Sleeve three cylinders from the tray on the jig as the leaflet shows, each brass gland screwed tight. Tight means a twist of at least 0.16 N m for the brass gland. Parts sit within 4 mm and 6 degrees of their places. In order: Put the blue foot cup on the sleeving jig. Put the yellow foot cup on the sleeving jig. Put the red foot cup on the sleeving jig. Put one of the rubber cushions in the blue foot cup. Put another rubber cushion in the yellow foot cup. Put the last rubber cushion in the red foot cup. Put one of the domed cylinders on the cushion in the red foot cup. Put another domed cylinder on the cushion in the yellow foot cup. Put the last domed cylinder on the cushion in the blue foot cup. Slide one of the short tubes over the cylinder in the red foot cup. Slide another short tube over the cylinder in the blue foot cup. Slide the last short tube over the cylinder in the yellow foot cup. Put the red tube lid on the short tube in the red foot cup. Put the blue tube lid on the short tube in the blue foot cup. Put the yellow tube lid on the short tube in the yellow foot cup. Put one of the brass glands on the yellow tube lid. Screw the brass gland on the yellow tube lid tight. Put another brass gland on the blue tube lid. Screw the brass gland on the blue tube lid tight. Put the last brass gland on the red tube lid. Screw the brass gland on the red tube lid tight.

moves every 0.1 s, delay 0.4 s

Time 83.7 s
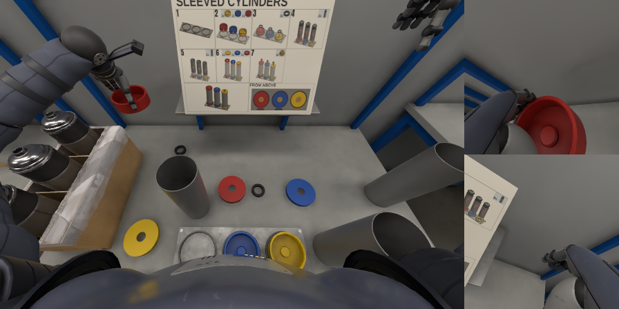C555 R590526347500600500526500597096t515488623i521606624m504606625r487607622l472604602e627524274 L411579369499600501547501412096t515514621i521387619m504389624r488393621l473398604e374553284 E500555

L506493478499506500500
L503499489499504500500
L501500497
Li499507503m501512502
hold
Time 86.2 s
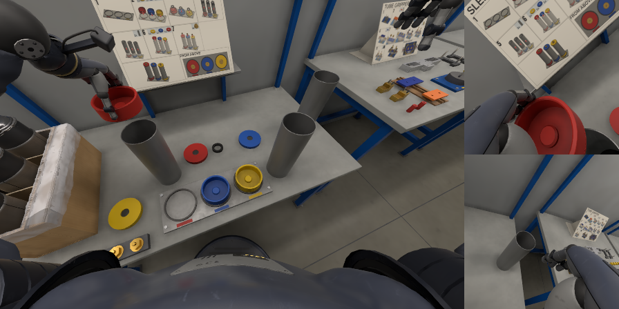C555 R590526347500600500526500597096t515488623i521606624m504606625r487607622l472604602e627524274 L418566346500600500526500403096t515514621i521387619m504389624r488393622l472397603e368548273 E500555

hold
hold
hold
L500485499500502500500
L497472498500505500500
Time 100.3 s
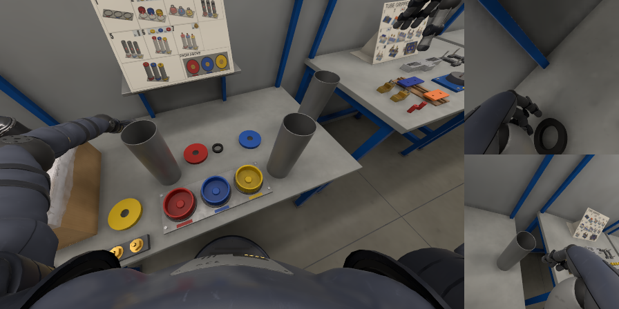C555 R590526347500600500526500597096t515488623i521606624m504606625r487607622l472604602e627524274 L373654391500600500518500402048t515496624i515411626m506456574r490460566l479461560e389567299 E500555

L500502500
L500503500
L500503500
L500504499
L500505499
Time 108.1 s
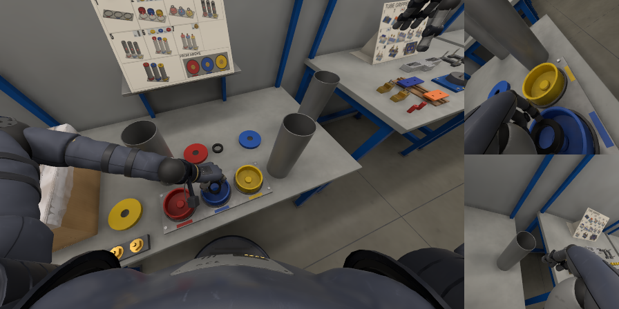C555 R590526347500600500526500597096t515488623i521606624m504606625r487607622l472604602e627524274 L483639314500600500413500450032t515486624i515423625m506455563r490457556l478458551e389557301 E500555

L500514500
L500512499
L500510500
L500508500
L500507500
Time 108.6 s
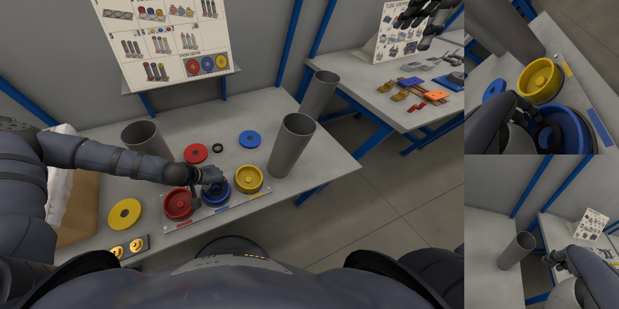C555 R590526347500600500526500597096t515488623i521606624m504606625r487607622l472604602e627524274 L483645315500600500413500450031t514486625i515423625m506455563r490457556l478458551e390560302 E500555

L500506500
L500505500
hold
hold
hold
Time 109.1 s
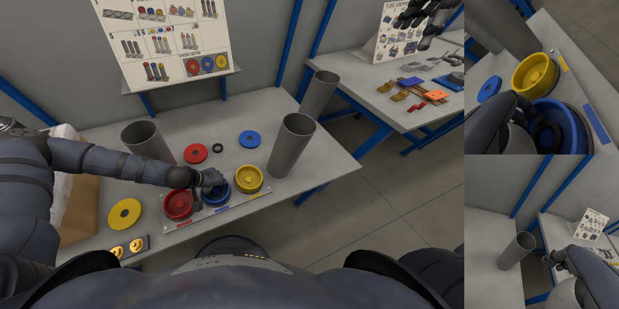C555 R590526347500600500526500597096t515488623i521606624m504606625r487607622l472604602e627524274 L483651315500600500413500450031t514486625i515424625m506455563r490457556l478458551e391565301 E500555

hold
Rm500499500
Ri498500500m500485500r500492501l500499501
Ri496500500m500453485r500462496l502480507
Ri495500500m501445465r502437471l505448498
Rm502458453r502446450l507437471 Lt502490499
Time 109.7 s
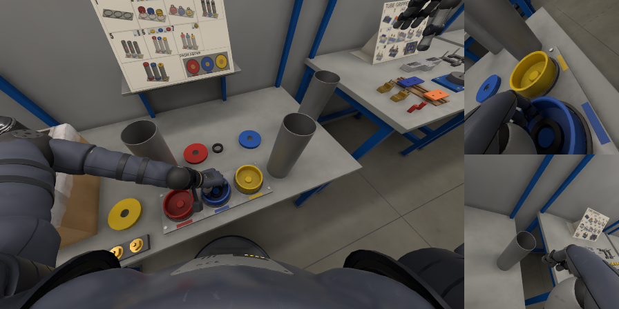C555 R590526347500600500526500597096t515488623i521606624m504606625r487607622l472604602e627524274 L483651315500600500413500450034t514488625i515422625m506455563r490457556l478458551e391565301 E500555

Ri498500500m502482464r502473451l505458452
Rr501495472
Rl500500482
hold
Rt500508501i500492501m500500499r500500499l501501498 Lt500495500i501505500
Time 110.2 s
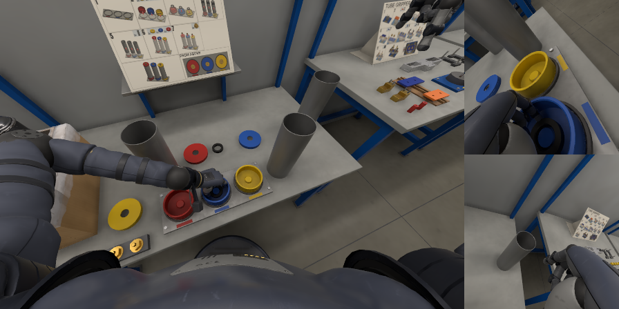C555 R590526347500600500526500597072t515488623i516604624m506545580r490540576l479538579e627524274 L483651315500600500413500450035t515488625i514422625m506455563r490457556l478458551e391565301 E500555

Rt500512501i500489501 Lt499500500i500501500
Rt500513501i500488501 Lt500502500i500498500
Rt500506500 Lt500503500i500497500
Rt500505500i500495500 Li500497500
Rt500511501i500489501m500500499r500501499l500500499
Rt500503500i500498500m500499500l500499500 Lt500502500
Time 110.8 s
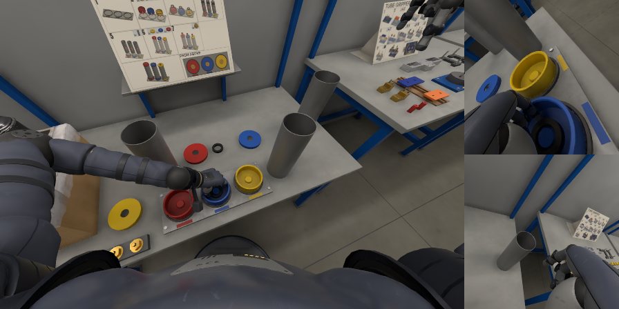C555 R590526347500600500526500597061t515495624i516598625m506544574r490540566l479539560e627524274 L483651315500600500413500450036t515489625i515421626m506455563r490457556l478458551e391565301 E500555

Rm500500501 Li500499500
R498504504m500500501 L500494500
R494511512r500500501 L500484500i500499500
R491518521500501500500l500501500 L498473500t500498500i500498500m500501511r500503510l501503509
R489523527500502500500 L496464501t500497500i501503500l501503508e494469500
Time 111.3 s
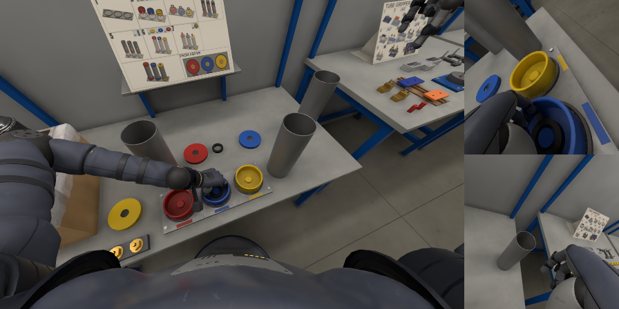C555 R590526347500600500526500597043t515507625i516586626m506543574r490541566l479539560e627524274 L483651315500600500413500450040t515492625i515419626m506455563r490457556l478458551e391565301 E500555

R487527530 L491458503499499500500t500498500i501499500l501502507e490461496
R486528532500501500500e495504511 L481456507t500498500i500503500e484456486
R486528532500502500500e489503519 L475455509500499500500t500499500i500498500l500500501e478460476
R486526530 L472455509500498500500e476468469
R488524527501501500500 L472456508499498500500e474479464
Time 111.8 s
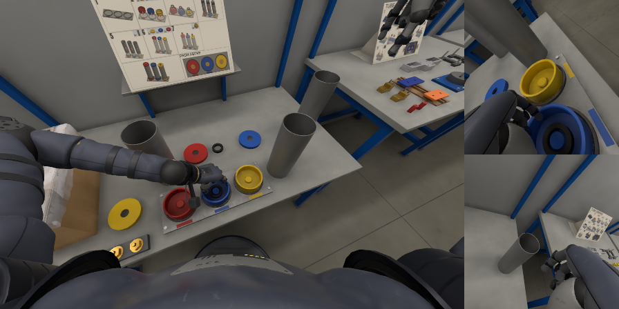C555 R585535357500600500527500596047t515505624i516589625m506544575r490541566l478539560e624526281 L482637315500600500413500450038t515491625i515419626m506457573r490460565l479461558e387552300 E500555

R491519522501501500500 L472456507500498500500e477483462
R494512514 L472456504500497501500e480486462
R498505505 L471455501499497501500e481491460
L471455498499497500500e482498459
R500499499 L471456496500496500500e485503461
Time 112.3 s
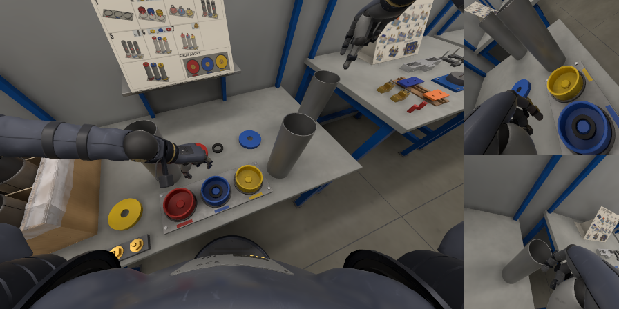C555 R578550374500600499529500596047t515505624i516589625m506544575r490541566l478539560e618528290 L468613320501600500415501447038t515490625i515417626m506456574r490460566l478461560e374536282 E500555

L470456494500495501500
L470456493499495501500
L469457493499495501500
L468458494499495501500
L467458495499495501500
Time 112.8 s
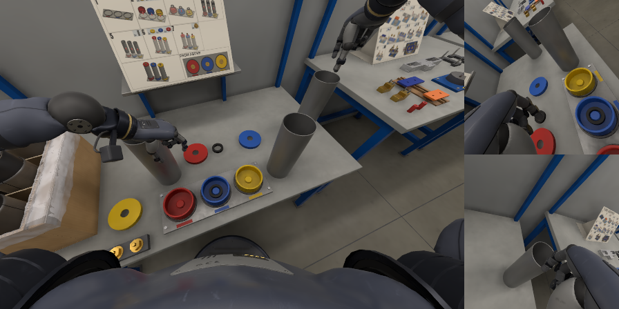C555 R577552376500600500530500595047t515505624i516589625m506544575r490541566l478539560e617528292 L452588319501600501419501441038t515490625i515417626m506456574r490460566l478461560e364536260 E500555

L466458498499495501500
L465461501499496501500
L465464504499496501500
L468468505499496501500
L473475505
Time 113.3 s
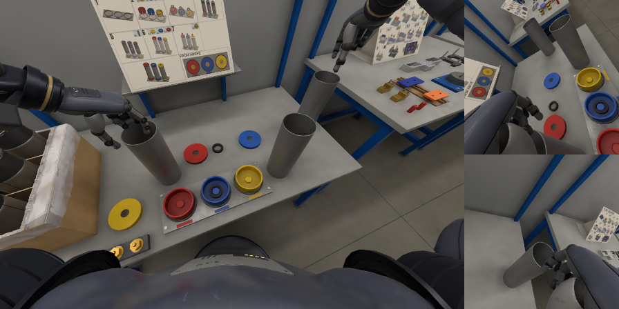C555 R577552376500600500530500595047t515505624i516589625m506544575r490541566l478539560e617528292 L437567316501600500424501435038t515490625i515417626m506456574r490460566l478461560e362541249 E500555

L482484504500498500500
L492493502
hold
hold
hold
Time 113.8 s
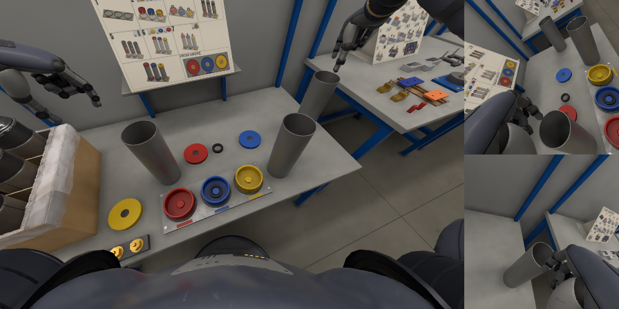C555 R577552376500600500530500595047t515505624i516589625m506544575r490541566l478539560e617528292 L419548317500600500429500430038t515490625i515417626m506456574r490460566l478461560e362541247 E500555

B498500504
B492500514
B483500530
R499498497 L499499496 B475499548
R497497497 B468498564
L497499496 B463497574
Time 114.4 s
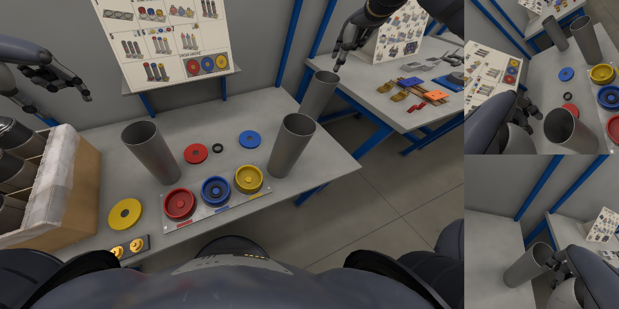C555 R577552376500600500530500595047t515505624i516589625m506544575r490541566l478539560e617528291 L417546317500600500429500429038t515490625i515417626m506456574r490460566l478461560e361541245 E500555

B459496580
B458496581
B459495577
B461496571
B466496561
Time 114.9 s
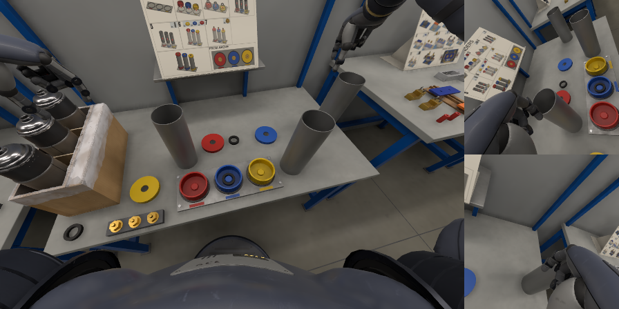C555 R577552377500600500530500596047t515505624i516589625m506544575r490541566l478539560e615528293 L417546317501600500429500429038t515490625i515417626m506456574r490460566l478461560e361541240 E500555

B472497549
B480497534
R503502501 L502501503 B489498518
L503501503
R503502502
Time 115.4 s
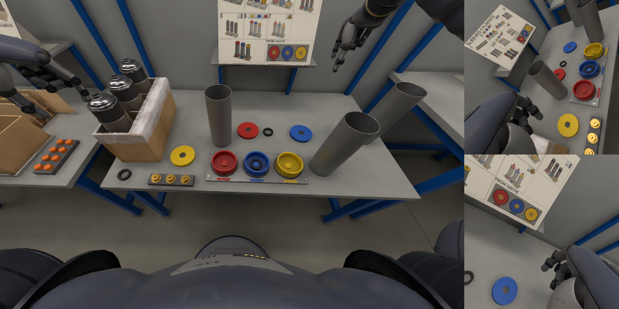C555 R577552377500600500530500595047t515505624i516589625m506544575r490541566l478539560e617528293 L417546317501600500429501429038t515490625i515417626m506456574r490460566l478461560e362541247 E500555

hold
L500499500
hold
hold
hold
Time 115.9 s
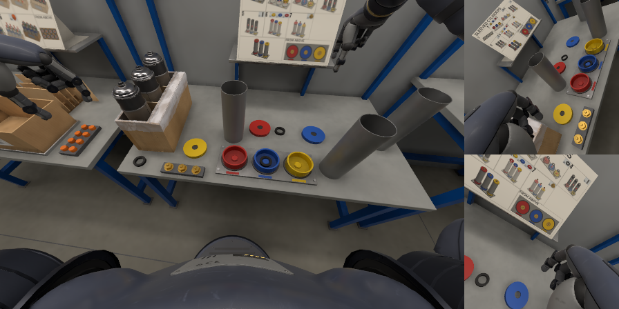C555 R577552376500600500530500595047t515505624i516589625m506544575r490541566l478539560e617528291 L417546317501600500429500429038t515490625i515417626m506456574r490460566l478461560e361541247 E500555

hold
hold
hold
R499512503 B500500500
R497525508500499500500
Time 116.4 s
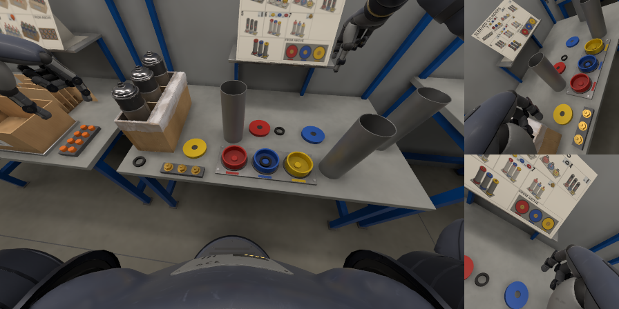C555 R577552376500600500530500595047t515505624i516589625m506544575r490541566l478539560e617528291 L417546318500600500429500429038t515490625i515417626m506456574r490460566l478461560e361541247 E500555

R497536511
R496542513500498500500
R495546514500498500500
R495547514501498500500e496515508
R495547514501498500500e496515507
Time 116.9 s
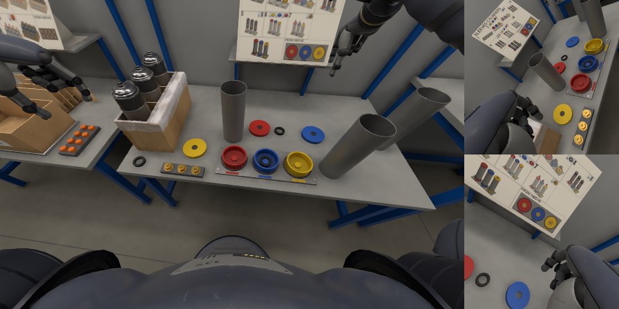C555 R577557378500600500529500596047t515505624i516589625m506544575r490541566l478539560e618531292 L417546318501600500429500429038t515490625i515417626m506456574r490460566l478461560e362541247 E500555

R495547514500498500500e493517510
R495548515e492519510
R495547515501499500500e491518510
R494547514501498500500
R495547514500498501500
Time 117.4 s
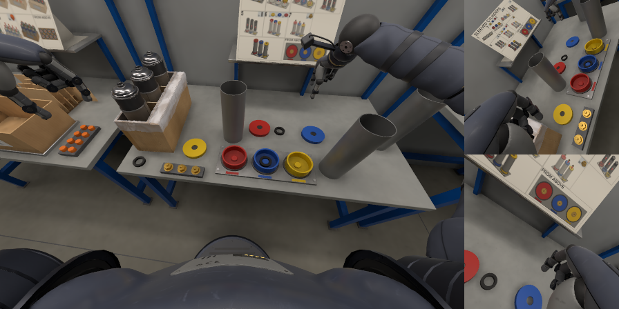C555 R574582386500600500526500597047t515505624i516589625m506544575r490541566l478539560e616540296 L417546318500600500429500429038t515490625i515417626m506456574r490460566l478461560e362541247 E500555

R495547514500498500500
R495547514501498500500
R495548515501498500500e482521511
R495547515e479522511
R495544514501499500500e477522512
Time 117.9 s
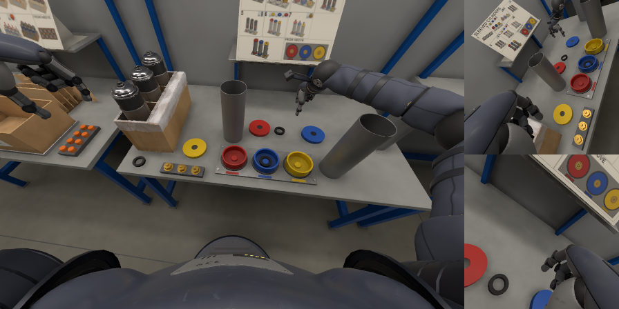C555 R571609394500600499522501597047t515505624i516589625m506544575r490541566l478539560e610550302 L417546318501600500429500429038t515490625i515417626m506456574r490460566l478461560e362541247 E500555

R495542513501498500500
R497535511
R498527508
R499514504
R499504501
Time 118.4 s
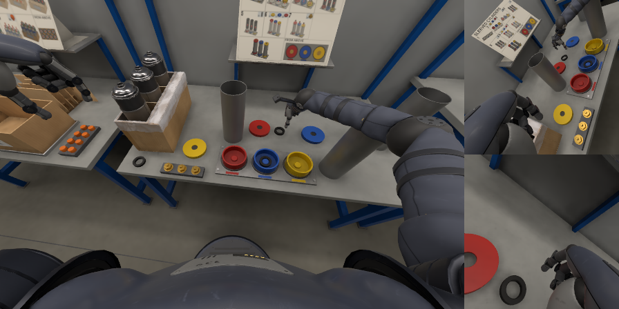C555 R568638403500600500519500598047t515505624i516589625m506544575r490541566l478539560e596566310 L417546318500600500429500429038t515490625i515417626m506456574r490460566l478461560e362541247 E500555

hold
R500499500500499500500
hold
hold
R501509500
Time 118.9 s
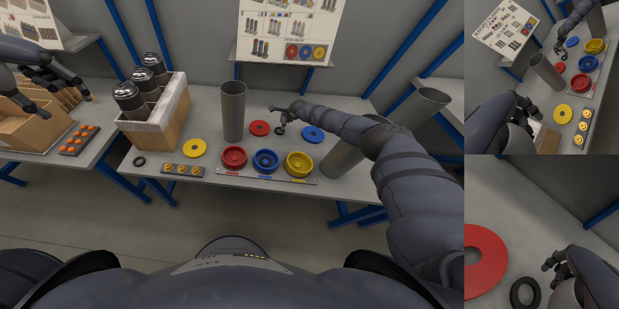C555 R567648405500600500518500598047t515505624i516589625m506544575r490541566l478539560e591570311 L417546318500600500429500429038t515490625i515417626m506456574r490460566l478461560e362541247 E500555

R501518500
R500520500
R500515501
R499508500
hold
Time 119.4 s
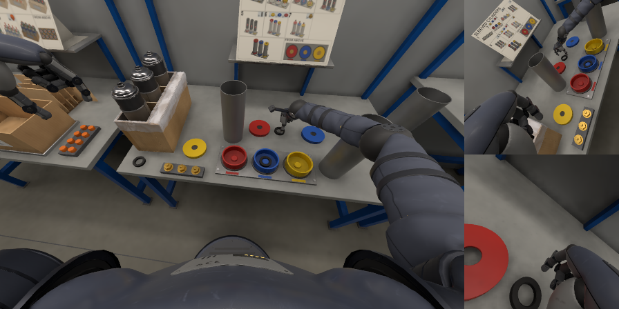C555 R567650406500600500517500599047t515505624i516589625m506544575r490541566l478539560e590573311 L417546318500600500429500429038t515490625i515417626m506456574r490460566l478461560e362541247 E500555

hold
hold
Rt500504500i500495500
Rt500505500
Rt500505500i500495500
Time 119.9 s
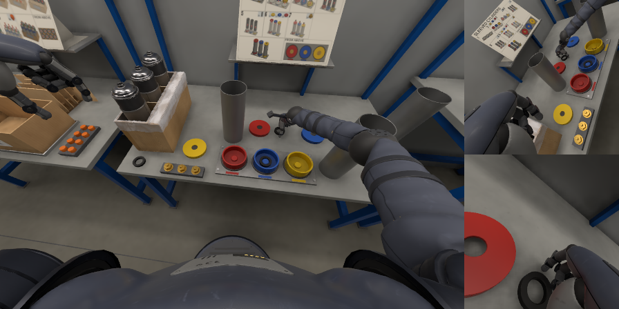C555 R567656406500600500517500599047t515505624i516589625m506544575r490541566l478539560e587575311 L417546318500600500429500429038t515490625i515417626m506456574r490460566l478461560e362541247 E500555

Rt500505500i500495500
Ri499495500
Rt500504500i500495500
Rt500501500i500499500
Rt500505500i501495500m500500498r500500498l501500499
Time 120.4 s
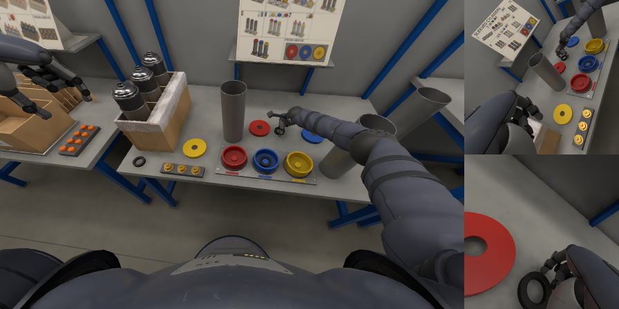C555 R567656406500600500517500599038t515510624i516583625m506544575r490541566l478539560e587575311 L417546318500600500429500429038t515490625i515417626m506456574r490460566l478461560e362541247 E500555

R500498500t500508499i500492499m500500497r500500497l501500497
R500490500m500500497
R500481499t500509499i500491499m500500497r500500497l501500497
R501473494t500510499i501491499m500500497r500500497l501500497e518481498
R500468487t500509500m500500497
R500474472m500500497r500500497l500500498
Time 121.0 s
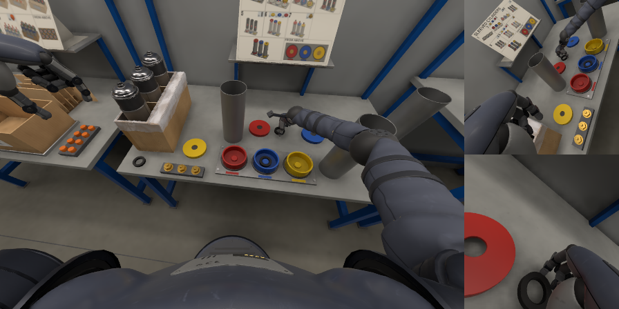C555 R567654405500600500517500599034t515512624i515580625m506544572r490541564l479539557e588574311 L417546318500600500429500429038t515490625i515417626m506456574r490460566l478461560e362541247 E500555

R501483457
R503488451m500500497r500501497l500500498
R506489451499501500500e534489474
R511488453499502500500m500500497r500501498l500501498e533487471
R516485455499502500500e532490467
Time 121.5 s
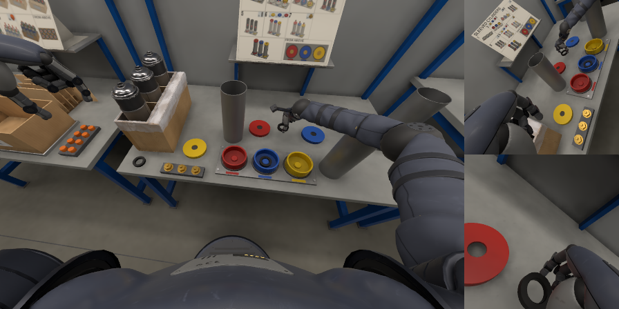C555 R567641396500600501517499599033t515513624i515579625m506544568r490540560l479540554e600566308 L417546318501600500429500429038t515490625i515417626m506456574r490460566l478461560e362541247 E500555

R517488454m500501498r499501498e529491466
R516494453499501501500e526493465
R511503454499500500500m500501499l500501499e521497468
R505511457499498500500e516500472
R501515467e510501481
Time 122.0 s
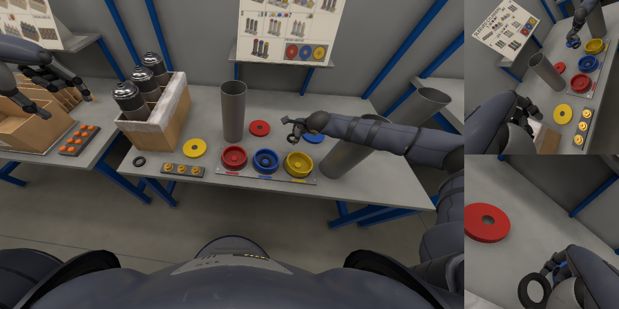C555 R574633368501600501520499598032t515514625i515579625m506544564r490541557l479540552e623560288 L417546318501600500429500429038t515490625i515417626m506456574r490460566l478461560e362541247 E500555

R500516478499499500500
R500510489499499500500
hold
hold
hold
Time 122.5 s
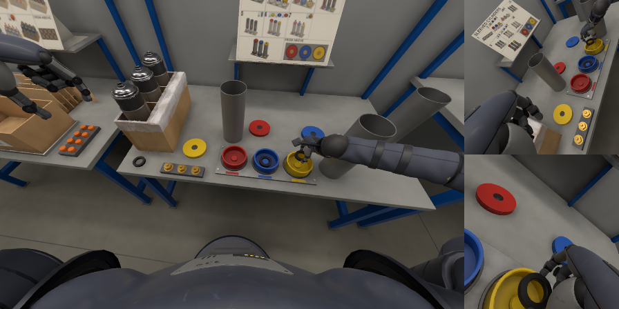C555 R577637349500600501519499598033t515514625i515578625m506545563r490542556l478541551e630559276 L417546318501600500429500429038t515490625i515417626m506456574r490460566l478461560e361541247 E500555

R501507501
R501514502
R500516501
R500515500
R500512500
R500510500
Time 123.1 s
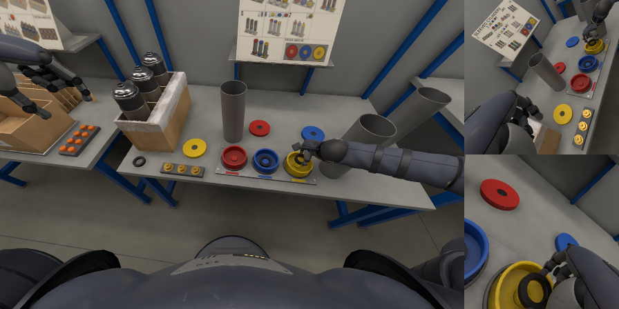C555 R577640347500600500518500598033t515514625i515578625m506545563r490542556l478541551e630560275 L417546318500600500429500429038t515490625i515417626m506456574r490460566l478461560e362541247 E500555

R500509500
R500508500
R500507500
R500506500
hold
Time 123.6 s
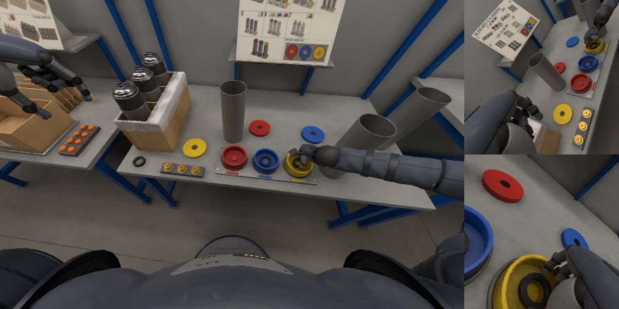C555 R577648347500600500518500598033t515514625i515578625m506545563r490542556l478541551e628564277 L417546318500600500429500429038t515490625i515417626m506456574r490460566l478461560e361541247 E500555

hold
hold
R500500500
hold
hold
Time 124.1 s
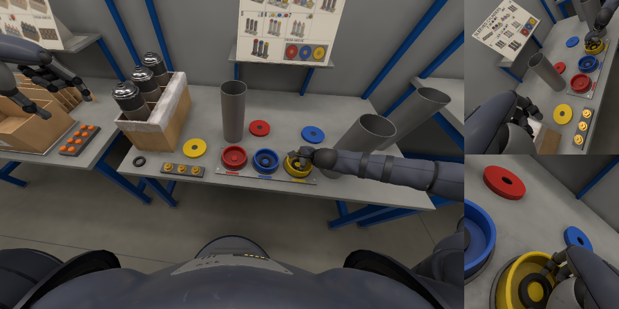C555 R577651348500600500518500598032t515514624i515578625m506545563r490542556l478541551e628565277 L417546318501600500429500429038t515490625i515417626m506456574r490460566l478461560e362541247 E500555

hold
Ri501492500r500501500 Lt500502500i500498500
Rt500504500i500496500 Lt500506500i500494500
Rt500499500i500499500r500499500
Rt500498500i500501500r500499500
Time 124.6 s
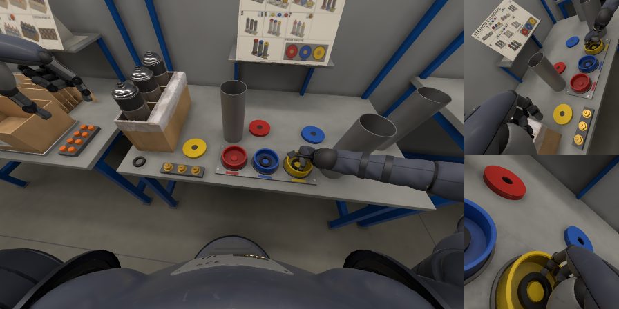C555 R577651347500600500518500598035t515513625i515580625m506545563r490542556l478541551e628565277 L417546318501600500429500429038t515490625i515417626m506456574r490460566l478461560e362541247 E500555

Rt500498500i500502500
hold
hold
R501493500 L498508503500498500500
R501482500i500501500m500499505r500500503l500500503 L494520507500495500500
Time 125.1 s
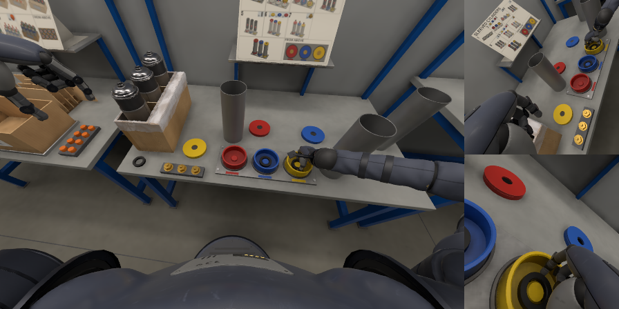C555 R577651347500600500518500598038t514510625i515582625m506545563r490542556l478541551e628565277 L417546318500600500429500429047t515495625i515411626m506456574r490460566l478461560e361541247 E500555

R500470500500500501500m500498507r500499503l500499503 L490531511500492500500
R499461499500501502500m500498508r500499507l501498506 L488538513500489500500
R497455506501503503500t500501500m500500506l500499504 L487542515500488500500
R492454514501506506500m500501504l500500503 L487544516500488500500
R486458523502508508500r500500502l500500502e496488512 L486545517500488500500
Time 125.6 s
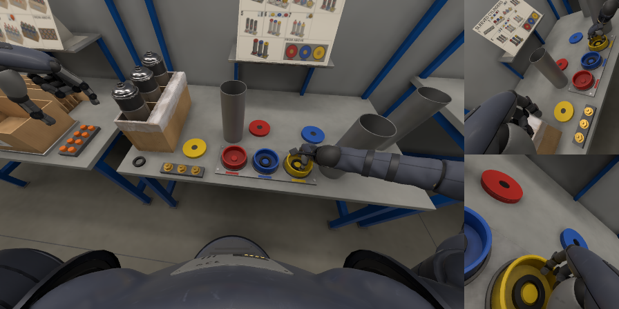C555 R577643347499600500518500598039t515510625i515583625m506544567r490541558l478541553e630562275 L415554321500600500435500424047t515496625i515411626m506456574r490460566l478461560e361544245 E500555

R482463531502510509500r500500502 L486546517501488501500
R480466535502511509500m500500501r500500502 L486546517501487501500
R480467535503511509500l501500501 L486545517501487500500
R482466535504511509500r500500501 L486545517501487500500
R484463533505511509500 L486545516501488500500
